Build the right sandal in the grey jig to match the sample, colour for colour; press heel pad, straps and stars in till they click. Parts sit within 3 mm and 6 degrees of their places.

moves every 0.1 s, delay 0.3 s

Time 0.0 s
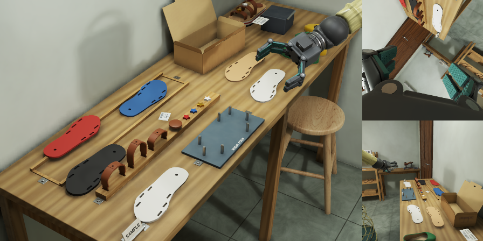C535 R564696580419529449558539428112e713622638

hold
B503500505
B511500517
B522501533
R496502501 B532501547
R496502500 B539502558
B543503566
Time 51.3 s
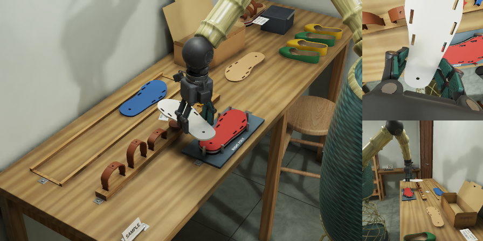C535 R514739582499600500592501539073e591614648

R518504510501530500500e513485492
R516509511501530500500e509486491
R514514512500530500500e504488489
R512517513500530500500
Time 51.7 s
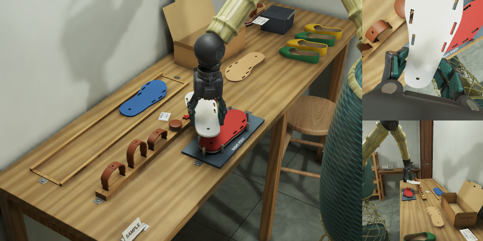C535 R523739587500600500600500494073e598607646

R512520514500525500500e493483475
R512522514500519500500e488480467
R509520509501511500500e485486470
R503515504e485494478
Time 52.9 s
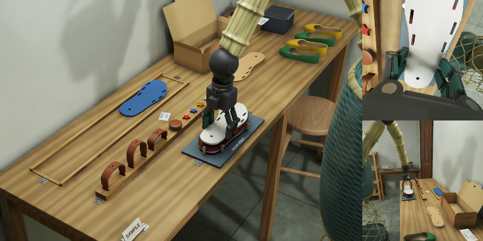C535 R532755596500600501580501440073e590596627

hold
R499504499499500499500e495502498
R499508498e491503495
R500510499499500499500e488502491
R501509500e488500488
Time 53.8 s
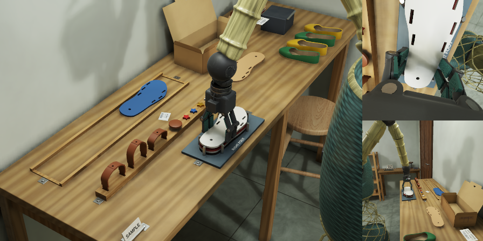C535 R532759595501600499580498440073e585597622

R500500500
hold
hold
R500500500500500500510
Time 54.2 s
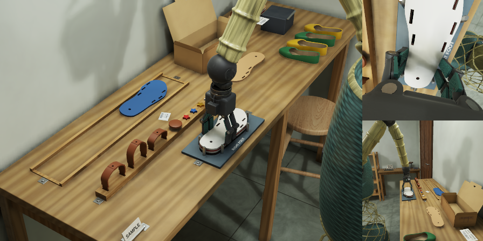C535 R532760595501600499580499440073e584597620

R500500500500500500508
hold
hold
hold
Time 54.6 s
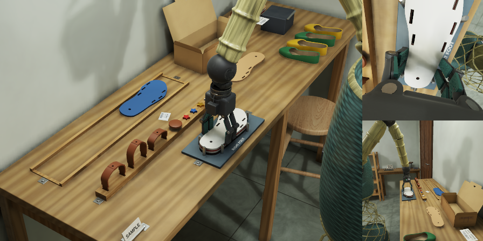C535 R532760595501600499580499440082e583597620

hold
R500492500e506493495
R501483502e513487492
R504478513501500501500e523486501
R508479528502501502500e532489512
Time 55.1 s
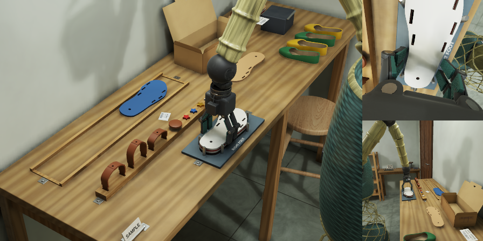C535 R531759596501600499580499440081e584596620

R511486543503501503500
R514493551505501504500
R514496554507500506500e519489496
R514498554508500507500e512488488
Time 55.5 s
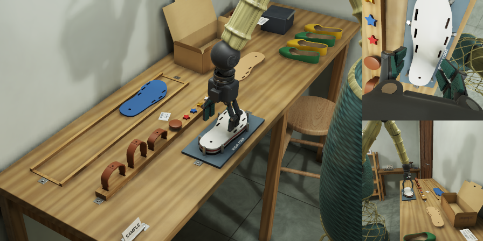C535 R535751607498600502580502440081e596591622

R516500555509501508500e499486472
R515500555509501508500e486487461
R514498554509501507500e483492466
R514498555508501506503e484498479
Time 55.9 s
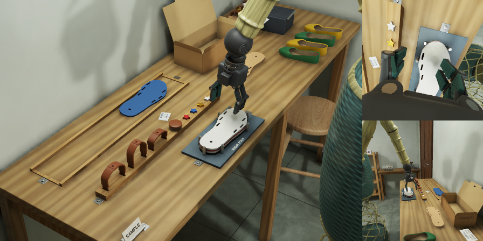C535 R541750630488599512578516440081e602586619

R516500556506501504500e494502499
R515500555504501503500e508505519
R515500553502501500500e526508538
R515499551500501498500e537511546
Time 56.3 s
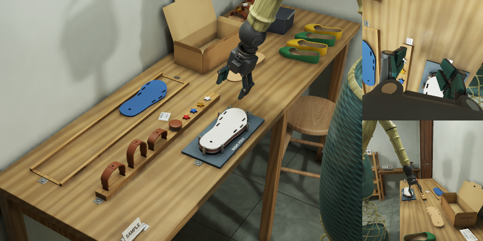C535 R548750654480596521575529441084e600585614

R515500551497501497500e543515549
R514500549496501495500e544519548
R515500550495501494500e542523546
R516500552494501493500
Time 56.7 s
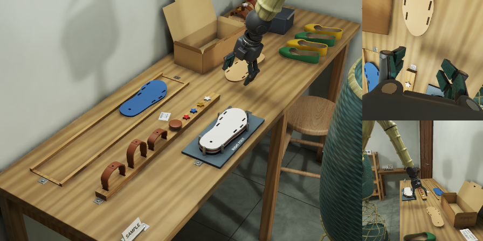C535 R554750676481596520575527440084e616590634

R516500553493501492500
R516500553493501492500e529533538
R515502553494501493500e520532533
R515504552496501494500e512530528
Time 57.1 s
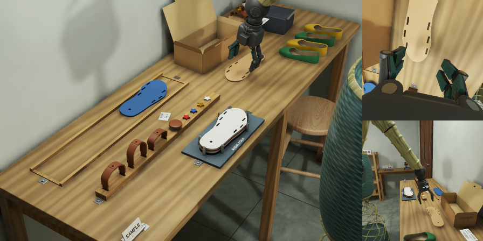C535 R561750698491599511576514437084e635602654

R513508545498501496500e506526522
R510513534499500498500e501522517
R506515520500500499500e497516512
R501513507e495509506
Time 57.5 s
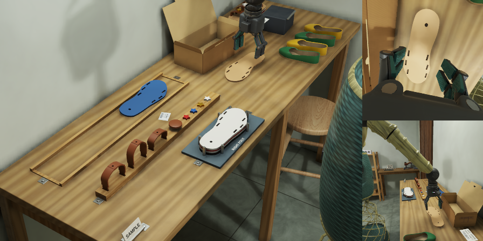C535 R568752720500600503576502435084e642615667

R500510500
R499506498
hold
R500501499
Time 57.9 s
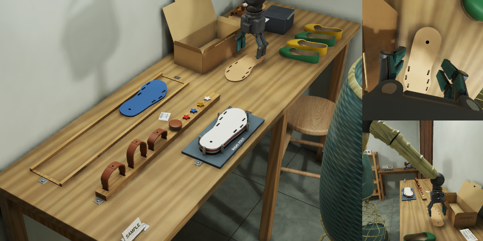C535 R569758726501600502576501435084e641621670

hold
hold
hold
hold
